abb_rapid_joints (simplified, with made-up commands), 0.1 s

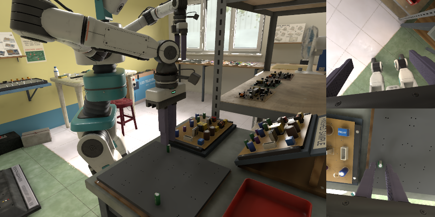R joints 52 112 -66 120 -84 74 59, 264 -502 923, 0 0 -100, -75 -66 0, 23. L joints 119 17 -96 86 117 -94 69, 439 39 1118, 0 0 -100, 0 -100 0, 128. Torso joints 374. Base. Camera 170 -1041 1217, 14 93 -34, 99 -16 -4
T_ROB_R: MoveAbsJ [52.2,111.7,-65.9,120.3,-84.1,73.7,59.4], v10, fine, tool0;
T_ROB_R: g_MoveTo 22.7;
T_ROB_L: MoveAbsJ [119.1,16.8,-96.0,86.3,117.5,-94.5,69.1], v10, fine, tool0;
T_ROB_L: g_MoveTo 128.0;
Set_torso [374.4];
Set_base [0.0,0.0,0.0];

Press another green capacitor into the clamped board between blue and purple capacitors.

T_ROB_R: MoveAbsJ [51.8,111.3,-66.3,120.3,-84.8,73.1,59.5], v20, fine, tool0;
T_ROB_L: MoveAbsJ [119.1,16.7,-96.0,86.2,117.5,-94.5,69.1], v10, fine, tool0;
